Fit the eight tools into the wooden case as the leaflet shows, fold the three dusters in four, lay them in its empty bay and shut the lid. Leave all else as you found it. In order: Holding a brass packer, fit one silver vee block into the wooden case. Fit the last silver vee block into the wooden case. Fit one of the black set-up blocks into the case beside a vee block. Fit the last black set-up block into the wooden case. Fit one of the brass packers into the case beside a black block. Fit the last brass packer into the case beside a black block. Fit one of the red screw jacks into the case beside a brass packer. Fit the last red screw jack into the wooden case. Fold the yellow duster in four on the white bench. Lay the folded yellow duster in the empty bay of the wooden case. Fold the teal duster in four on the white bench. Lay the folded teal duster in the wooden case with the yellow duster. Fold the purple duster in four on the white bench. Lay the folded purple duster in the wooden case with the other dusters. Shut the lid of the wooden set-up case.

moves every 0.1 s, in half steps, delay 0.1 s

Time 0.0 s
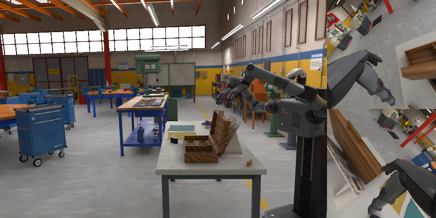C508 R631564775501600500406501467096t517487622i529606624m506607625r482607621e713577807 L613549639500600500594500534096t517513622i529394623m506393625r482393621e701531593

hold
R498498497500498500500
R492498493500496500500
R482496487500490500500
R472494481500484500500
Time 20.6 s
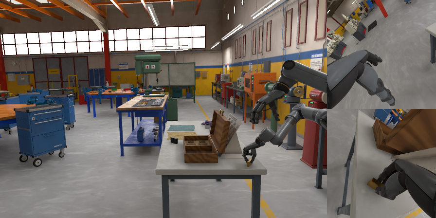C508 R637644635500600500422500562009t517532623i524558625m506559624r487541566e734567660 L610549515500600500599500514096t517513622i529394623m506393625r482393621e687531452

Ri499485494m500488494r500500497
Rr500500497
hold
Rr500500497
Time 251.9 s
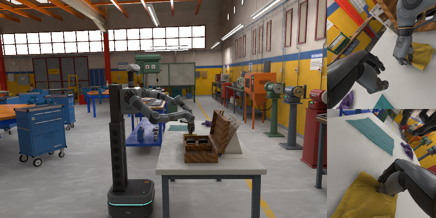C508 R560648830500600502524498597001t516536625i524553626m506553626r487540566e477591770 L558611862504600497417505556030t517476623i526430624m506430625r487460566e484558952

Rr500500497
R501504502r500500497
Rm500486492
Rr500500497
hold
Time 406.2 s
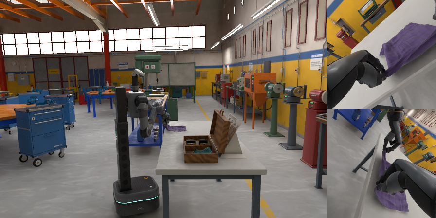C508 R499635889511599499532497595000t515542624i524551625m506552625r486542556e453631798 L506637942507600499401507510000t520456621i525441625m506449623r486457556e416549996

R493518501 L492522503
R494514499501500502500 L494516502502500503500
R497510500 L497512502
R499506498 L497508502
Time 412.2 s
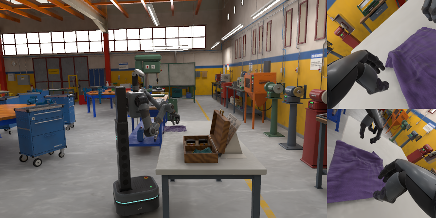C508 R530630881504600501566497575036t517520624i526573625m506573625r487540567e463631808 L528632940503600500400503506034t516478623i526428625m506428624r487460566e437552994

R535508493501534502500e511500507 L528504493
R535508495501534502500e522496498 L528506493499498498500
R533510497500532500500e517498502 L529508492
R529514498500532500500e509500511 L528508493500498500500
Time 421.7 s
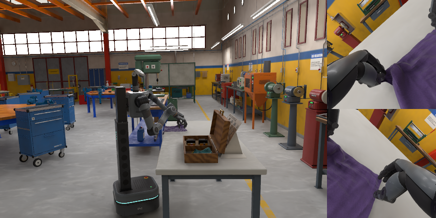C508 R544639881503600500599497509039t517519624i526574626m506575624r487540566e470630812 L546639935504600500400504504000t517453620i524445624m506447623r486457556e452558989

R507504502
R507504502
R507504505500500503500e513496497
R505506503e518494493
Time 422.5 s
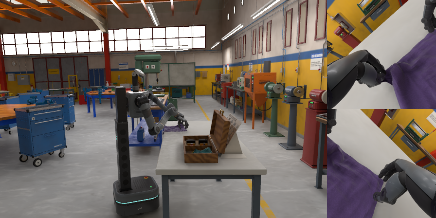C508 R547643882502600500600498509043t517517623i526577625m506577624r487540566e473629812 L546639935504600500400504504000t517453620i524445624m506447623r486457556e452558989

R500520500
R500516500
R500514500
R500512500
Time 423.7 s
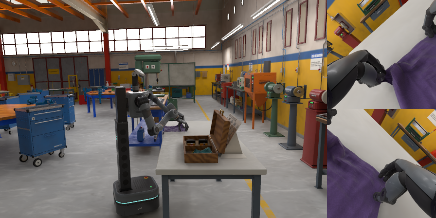C508 R547648882502600500600498509043t517517623i526577625m506577624r487540566e471629811 L546638935504600500400504504000t517453620i524445624m506447623r486457556e452558989

Rt500504500i500498499m500499500
Rt501509499i500495499m500497499r500500498
Rt501515498i499493499m500494499r500500497
Rt500499500i500501500m500500501r500500501
Rt500497501i500501501m500501501r500500502
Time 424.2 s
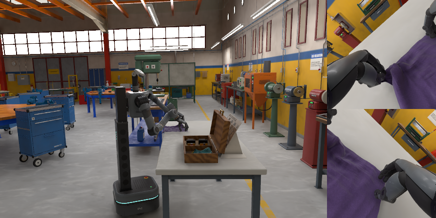C508 R547648882502600500600498509029t517526622i526571624m506573623r487540564e471629811 L546639935504600500400504504000t517453620i524445624m506447623r486457556e452558989

R499502498t499492502m500501501
Rt500500501i500499500m500498500
R497504500t501512498i499493499m500493499r500500498
Rt500499500i500498500m500498500r500500501
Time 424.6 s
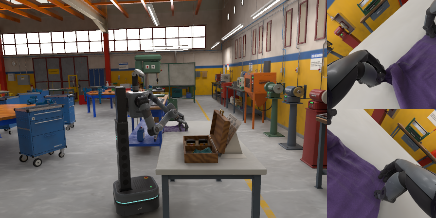C508 R547648882502600500600498509033t517523623i526573625m506573625r487540567e471629811 L546638935504600500400504504000t517453620i524445624m506447623r486457556e452558989

Rr500500501
Rt499492501r500500501
Ri500499500m500499500
Ri500499500m500499500
Rt500499501
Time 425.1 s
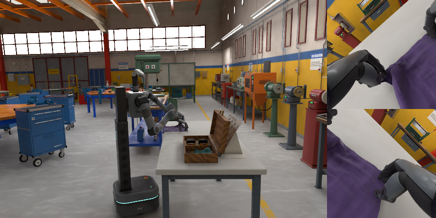C508 R547648882502600500600498509030t517524623i526571625m506571624r487540567e471629811 L546638935504600500400504504000t517453620i524445624m506447623r486457556e452558989

R497504500t501509499i500495499m500496499r500500498
Rt502519495i499490497m500491497r500500497
R499504498t502526492i499487497m500488496r500500497
Rt499494501i500503501m500502501r500500502
hold
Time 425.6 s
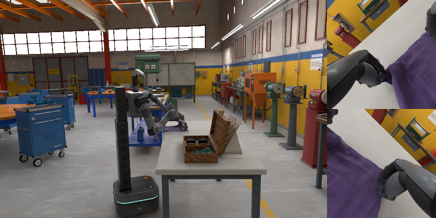C508 R546649882502600500600498510005t518540619i525561622m506562622r487540564e470629811 L546639935504600500400504504000t517453620i524445624m506447623r486457556e452558989

Rt499484505i501506502m500506503
Ri500503501
Rt500499501i500498500m500498500
Rt500504499r500500499
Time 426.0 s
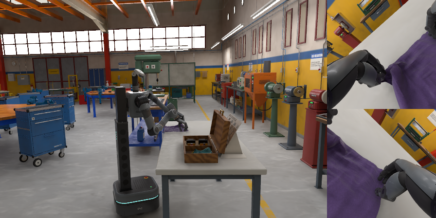C508 R546648882502600500600498509022t517529623i525567625m506567625r487540567e471629811 L546638935504600500400504504000t517453620i524445624m506447623r486457556e452558989

R497504500t501514497i499493498m500494498r500500497
Rt502522493i499490497m500491496
Rt502517495m500492497r500500497
Rt501506498i500496499m500496499r500500497
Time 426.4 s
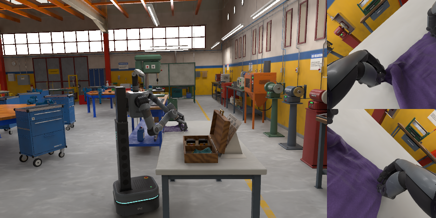C508 R546649882502600500600498510000t518544619i525559623m506559622r487540564e470629811 L546639935504600500400504504000t517453620i524445624m506447623r486457556e452558989

Rt500500501i500498500m500500501r500500497
Rt500499501r500500497
Rt500501500i500497500m500499500r500500497
Rt500504499i500496500m500497500
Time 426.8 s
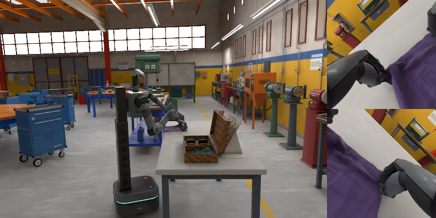C508 R546649882502600500600498509000t518543620i525559623m506559622r487540561e470629811 L546638935504600500400504504000t517453620i524445624m506447623r486457556e452558989

R497500500t501506498i500495499m500496499r500501498
R497500500t502514494i499491497m500493497r500501498
Rt502516493i499490496m500493497
Rr500501499
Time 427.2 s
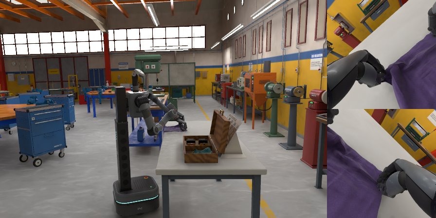C508 R546648882502600500600498509000t518544620i525558624m506555622r487542557e470629811 L546639935504600500400504504000t517453620i524445624m506447623r486457556e452558989

Rm500494498r500501499
Rt502516493i499489496r500501499
R497500500m500494497r500501499
Ri499488496m500494497
Rt502516493
hold
Rt502517492m500493497
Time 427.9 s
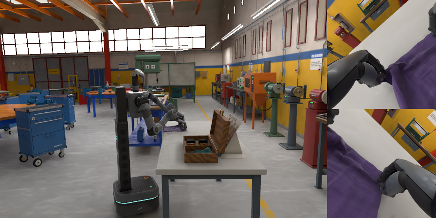C508 R545648882502600500600498509000t518544621i525559624m506554622r486543556e470630811 L546639935504600500400504504000t517453620i524445624m506447623r486457556e452558989

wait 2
R500500500 L500498500
R499496498 L500496500
R499490498i499487495 L500492500
R496486498500500497500 L500490500500500497500
R494480499 L501486502
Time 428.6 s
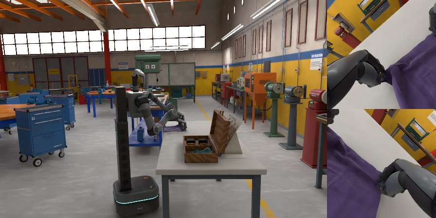C508 R545647882502600500600498509000t518544621i525558624m506554622r486543556e470630811 L546637935504600500400504504000t517453620i524445624m506447623r486457556e452558989

R493476498500500497500 L500484503500500497500
R496470498500500497500 L501478502499500496500
R496468498499500496500 L504476502499502496500
R499464498499500493500 L505466503499502493500
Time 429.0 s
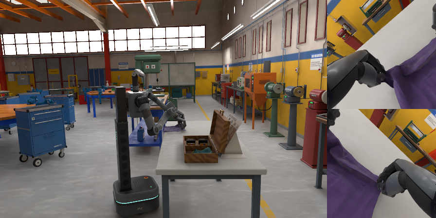C508 R544642882505600501599495509000t518544621i525558624m506554622r486543556e470630811 L546633936507600500400507504000t517453620i524445624m506447623r486457556e451557990

R499458498501498492500 L508458504498502491500
R499454498501498489500 L509450505500502490500
R502450499503500488500e515494496 L509444505501502489500
R503448498502500486500 L512440506500504487500
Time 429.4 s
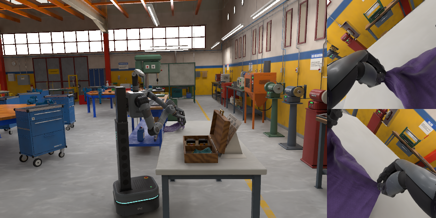C508 R544632881512599501599488510000t518544621i525558624m506554622r486543556e471629811 L548624937514599499401514506000t517453620i524445624m506447623r486457556e448554991

R504446499500498487500 L513438507499504486500
R504448499500498487500 L512440506497504487500e483476504
R507446499502500486500 L514440504497504487500
R512446498503500488500 L517440505500504487500
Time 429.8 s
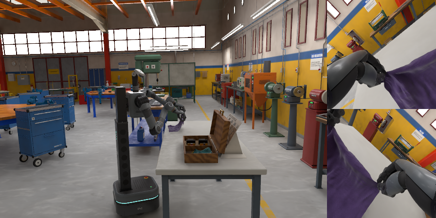C508 R546621881522598502597478511000t518544621i525558624m506554622r486543556e475628811 L551611938523597498403523508000t517453620i524445624m506447623r486457556e444550992

R516446500501500489500 L519440505500502487500
R521446501501500489500 L522444503498502488500
R526444500501500489500 L525444503497504487500
R527444499501500489500 L527444502497504487500
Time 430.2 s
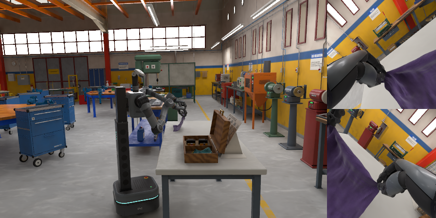C508 R550609881530595503595470510000t518544621i525558624m506554622r486543556e480626813 L556598939532595496406532510000t517453620i524445624m506447623r486457556e442546992

R527444499501500489500e535480505 L526444500498504488500
R528446500501500489500 L526446500498504488500
R530444499500500487500 L526444500499504486500
R527446499501500489500 L526446500500502487500
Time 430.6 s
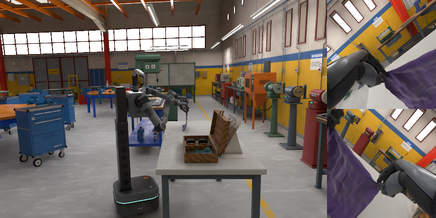C508 R557597881538592504592462510000t518544621i525558624m506554622r486543556e487622815 L562586939541591494410541513000t517453620i524445624m506447623r486457556e443544992

R526448500501500489500 L524450501498502488500e508484494
R523458500503500490500 L521456501498502491500e506486495
R519466498501500492500 L517464502499502493500
R512474498501500494500 L510474500499502493500
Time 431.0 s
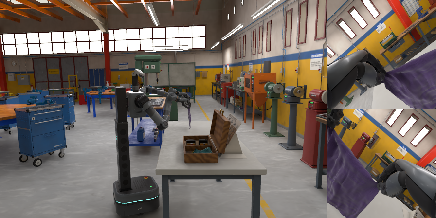C508 R562587881545589505589455509000t518544621i525558624m506554622r486543556e493618818 L567576939547588492413548514000t517453620i524445624m506447623r486457556e444542991

R507484499 L506484501
R503492500500500497500 L503494500
hold
hold
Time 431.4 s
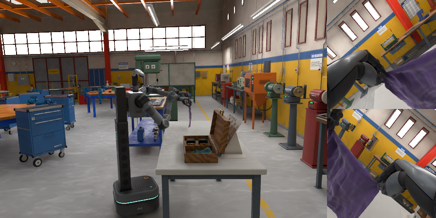C508 R564584881547588505588453510000t518544621i525558624m506554622r486543556e495617819 L569573939549587492415550514000t517453620i524445624m506447623r486457556e445542990

hold
R500500500
hold
hold
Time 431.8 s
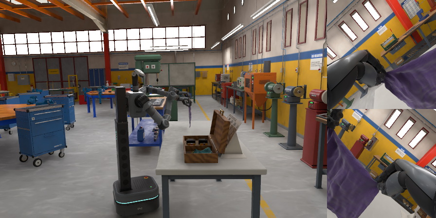C508 R564584881547588505587452510000t518544621i525558624m506554622r486543556e495617818 L569573939549587492415550514000t517453620i524445624m506447623r486457556e445542990

R500500500 L500498500
hold
hold
hold
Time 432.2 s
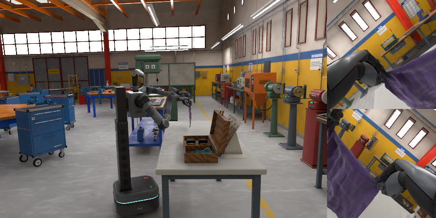C508 R564584881547588505587453510000t518544621i525558624m506554622r486543556e495617818 L569573939549587492415550514000t517453620i524445624m506447623r486457556e445542990

hold
hold
hold
hold
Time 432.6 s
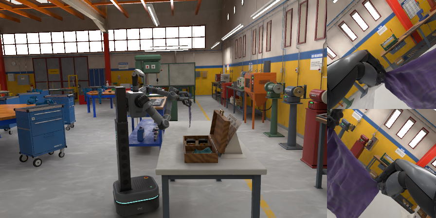C508 R564584881547588505587453510000t518544621i525558624m506554622r486543556e495617818 L569573939549587492415550514000t517453620i524445624m506447623r486457556e445542990

hold
hold
hold
hold
R499504498500500503500 L499506498
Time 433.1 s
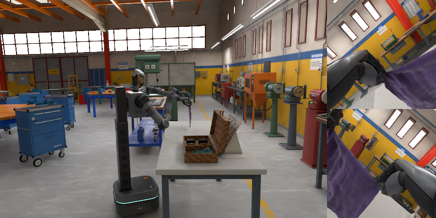C508 R564584881547588505587453510000t518544621i525558624m506554622r486543556e495617818 L569573939549587492415550514000t517453620i524445624m506447623r486457556e445542990

R497510500 L497512500500500503500
R497518500500500503500 L496518501501500504500
R494524499499500506500 L494526499501500504500
R492532499499498506500 L490536500502498506500
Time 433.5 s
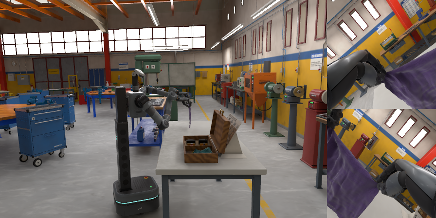C508 R563586881545589505588454510000t518544621i525558624m506554622r486543556e494618818 L568576939548588492414548514000t517453620i524445624m506447623r486457556e445543990

R487538500499498508500 L486542501501498507500
R482540499499498508500 L480542501501498507500
R476540502499498508500 L476542502502498509500
R470538501499498508500 L468542502503498510500
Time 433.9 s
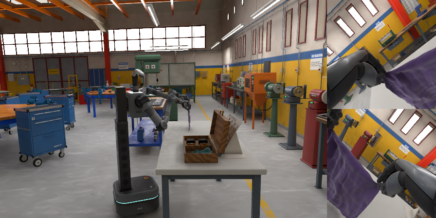C508 R561594881541591505591459511000t518544621i525558624m506554622r486543556e490620817 L565584939544590493411544513000t517453620i524445624m506447623r486457556e444545991

R466534502497498510500 L463538501500498510500
R463534501499496511500e480512488 L460538501500498510500
R463534501499496511500 L458536502500498510500e478494505
R461534503497496510500 L458536502502498512500
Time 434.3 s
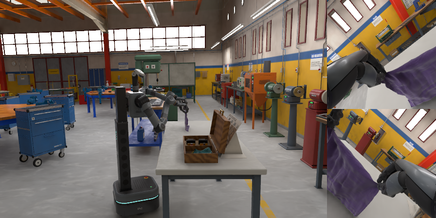C508 R553602881534594505593466513000t518544621i525558624m506554622r486543556e485623815 L557592940537593495408538512000t517452620i524445624m506447623r486457556e440546992

R461534503497496510500 L460534501502498512500
R461532503499494511500 L458536502502498512500
R463534501497494512500 L458536502502498512500
R461534503497494512500 L458536502502498512500
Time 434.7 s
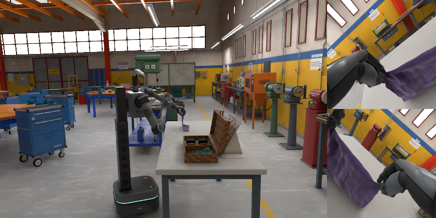C508 R545609882527596505595473517000t518544621i525558624m506554622r486543556e480626813 L548600940530595496405530511000t517452620i524445624m506447623r486457556e436545993

R461532503499496511500 L458534502502498512500
R463532501499496511500 L458534502502498512500
R463532501497494510500 L460534501500498510500
R463532501497494510500 L461534503500498510500
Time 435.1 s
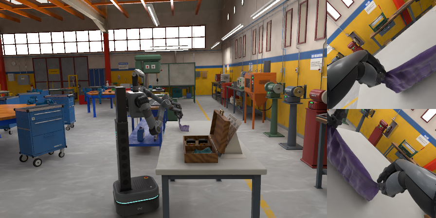C508 R536616882518598504596481521000t518544621i525558624m506554622r486543556e474628811 L539608941522598498403522510000t517452620i524445624m506447623r486457556e431545994

R461532503497494510500 L461532503502498509500
R464530503497494510500 L460532501502498509500
R466528502497494510500 L463530501502498509500
R470524501498496507500 L470526501502500509500
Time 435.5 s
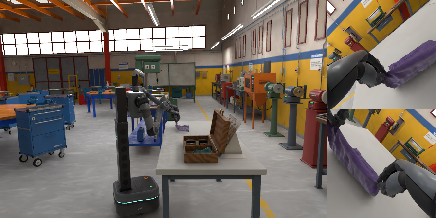C508 R528623883512599503596488525000t518544621i525558624m506554622r486543556e468630809 L530615941516599499402516508000t517452620i524445624m506447623r486457556e427546995

R476520502499496506500 L477520503501500507500
R486514501 L483514501
R490508500500498503500 L490510500500500503500
L494504499
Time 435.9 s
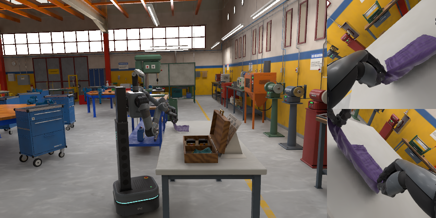C508 R522627883507600503596492528000t518544621i525558624m506554622r486543556e464631807 L525620942511599499401511508000t517452620i524445624m506447623r486457556e425546995

hold
hold
R500500500
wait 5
R504500499500502500500 L506500501
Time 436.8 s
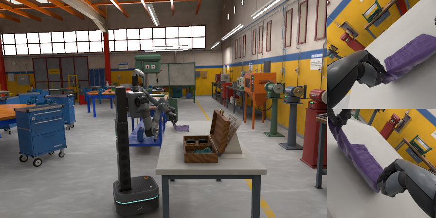C508 R522628883507600502596493529000t518544621i525558624m506554622r486543556e464631807 L524620942510599499401510508000t517452620i524445624m506447623r486457556e425546995

R509500498 L512500498
R519498498499504498500 L520500497e522498498
R526498497500506497500 L530500496
R535498495500508497500 L540502496
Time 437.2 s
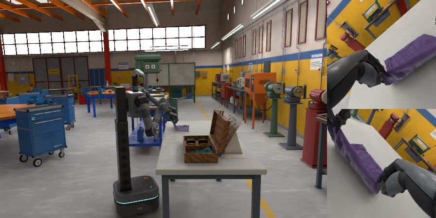C508 R525628883507600502596492526000t518544621i525558624m506554622r486543556e465631808 L527620941510599499401510508000t517452620i524445624m506447623r486457556e427546995

R542498495500508497500e521496504 L545504495
R543498496502508496500e522496503 L549504494
R542500495502510496500 L549506494
R541502493502510496500 L549510494
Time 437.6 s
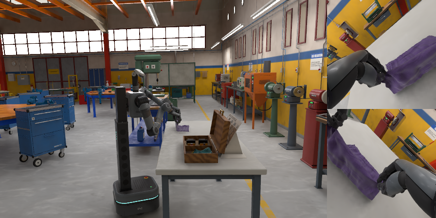C508 R533628882510600502597490520000t518544621i525558624m506554622r486543556e469630809 L537621940510600499401510508000t517452620i524445624m506447623r486457556e436548994

R537502496501510494500 L547512495
R535504495499510496500 L547514495
R535506495499508496500 L546516494499502498500
R533508497502508496500 L543516494e537510486
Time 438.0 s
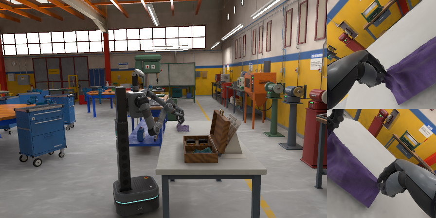C508 R541628881513599501598487513000t518544621i525558624m506553622r486543556e472629810 L547624939510600499401510508000t517452620i524445624m506447623r486457556e445551991

R532508495502508496500 L540518496
R529510495501508494500 L539520497500502500500
R527512496499508496500 L536524497
R529512498500508497500 L533524497501502502500
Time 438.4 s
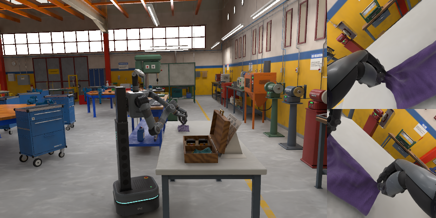C508 R548631880516599501598484507000t518544621i525558624m506553622r486543556e473629811 L556628938510600499401510510000t517452620i524445624m506447623r486457556e453554988

R526512497502508499500 L530524496
R520510497502506499500 L524520498
R516508498500504497500 L517516499
R512504498 L512510498500502500500
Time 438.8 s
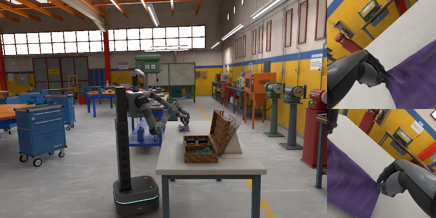C508 R554633879517599501599483502000t518544621i525558624m506553622r486543556e475628812 L562633938509600499401509511000t517452620i524445624m506447623r486457556e459557985

R507502499500502500500 L509506498
hold
R500502500
hold
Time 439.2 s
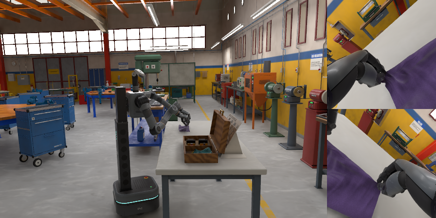C508 R555634879517598500598483501000t518544621i525558624m506553622r486543556e475628812 L564635938509600499401509512000t517452620i524445624m506447623r486457556e461558984

hold
L500500500
R502500499
R504500499 L502500499
R509502498 L504502499
R515504496500500503500 L506504498
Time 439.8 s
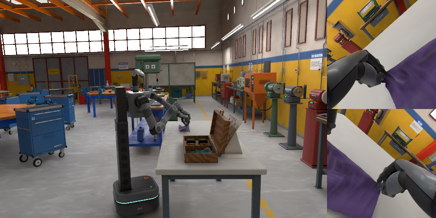C508 R555634879517599500598483501000t518544621i525558624m506553622r486543556e475628812 L564635938509600499401509512000t517452620i524445624m506447623r486457556e461559984

R520506497 L506506498501500502500
R522506498500500503500 L507506499
R520506497 L507504499
R517506496500500503500 L506506498500500503500
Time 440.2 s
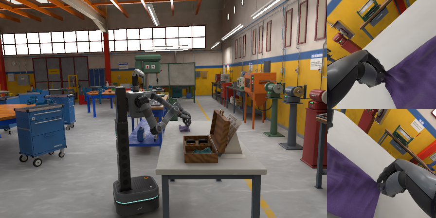C508 R559635879515599500599485501000t518544621i525558624m506553622r486543556e477627813 L565636937508600499401508512000t517452620i524445624m506447623r486457556e463559983

R513508497 L506506498
R506510498501500502500 L506508498
R499512498500500503500e501498494 L502510499
R494514499501500504500 L500512500501500502500
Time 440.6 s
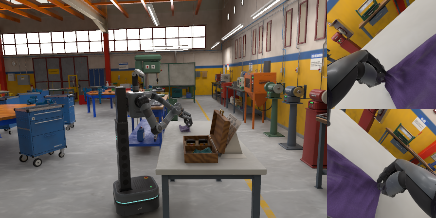C508 R562637878514599500599486501000t518544621i525558624m506553622r486543556e478627813 L567637937507600499401507512000t517452620i524445624m506447623r486457556e464560981

R490514500501500504500 L500512500
R487514500 L502512499500500503500
R487512500500500503500 L500510497
R484512500499500506500 L499508498
